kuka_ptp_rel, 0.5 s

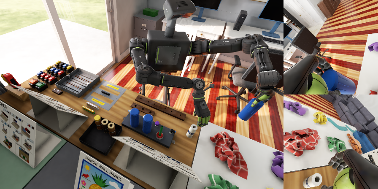R joints 90 -4 -92 78 -123 72 -113, 508 166 199, 0 -1 -100, 93 37 0, 52, tips 15 13 124, 21 80 125, 4 80 126, -12 81 122, -27 83 109. L joints 130 45 -134 77 91 -108 127, 488 457 325, 0 -1 -100, 36 -93 1, 51, tips 16 -14 124, 20 -79 125, 3 -80 125, -12 -74 122, -28 -76 109. Torso joints 367. Base. Camera 979 -222 891, -69 5 -72, 2 100 5

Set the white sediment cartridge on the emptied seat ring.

R: PTP_REL {A1 -2.45, A2 -0.36, A3 -2.13, A4 -0.94, A5 -2.29, A6 -2.25, A7 1.04}
R: GRIP(55.1)
R: SET_index({index_x 0.0, index_y 2.0, index_z 0.0})
R: SET_middle({middle_x 0.0, middle_y 2.2, middle_z 0.0})
R: SET_ring({ring_x 0.0, ring_y 2.1, ring_z 0.0})
R: SET_little({little_x 0.1, little_y 1.3, little_z 0.0})
L: GRIP(36.1)
L: SET_thumb({thumb_x -1.1, thumb_y 0.1, thumb_z 0.1})
L: SET_ring({ring_x 0.2, ring_y 1.5, ring_z -0.8})
SET_base({forward 0.0, left -0.1, turn_left -0.05})
